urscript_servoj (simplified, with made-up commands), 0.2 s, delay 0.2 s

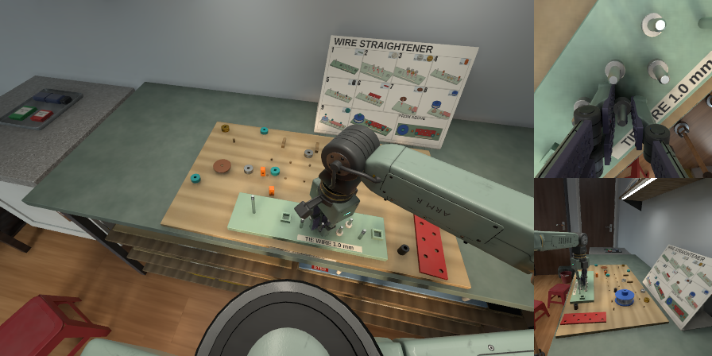R joints 82 100 -85 142 -80 85 -70, 521 -56 805, 0 0 -100, -77 -64 0, 14. Torso joints 591. Base. Camera 230 16 1315, 62 13 -77, 21 -98 0
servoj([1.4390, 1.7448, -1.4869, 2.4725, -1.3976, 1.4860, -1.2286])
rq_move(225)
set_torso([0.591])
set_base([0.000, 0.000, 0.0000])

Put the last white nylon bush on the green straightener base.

servoj([1.4390, 1.7445, -1.4890, 2.4727, -1.3999, 1.4848, -1.2284])
rq_move(193)
set_base([0.000, 0.000, -0.0001])
